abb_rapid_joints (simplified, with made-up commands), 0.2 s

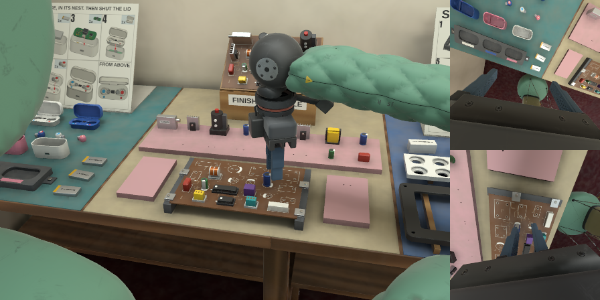R joints 90 54 -83 125 -86 96 -34, 625 -204 899, 0 0 -100, -97 -26 0, 27. L joints 93 55 -65 111 102 -114 60, 680 293 1086, 0 0 -100, 0 -100 0, 110. Torso joints 505. Camera -57 -213 1350, 85 12 -52, 12 -99 -4
T_ROB_R: MoveAbsJ [89.9,54.4,-82.8,124.7,-86.4,95.7,-34.4], v10, fine, tool0;
T_ROB_R: g_MoveTo 26.8;
T_ROB_L: MoveAbsJ [92.6,54.5,-64.9,111.3,101.7,-114.4,59.6], v10, fine, tool0;
T_ROB_L: g_MoveTo 110.0;
Set_torso [505.1];

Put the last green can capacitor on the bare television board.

T_ROB_R: MoveAbsJ [90.0,55.7,-83.6,119.6,-87.7,95.6,-60.6], v300, fine, tool0;
T_ROB_L: MoveAbsJ [92.6,54.5,-64.9,111.3,101.7,-114.5,59.6], v10, fine, tool0;
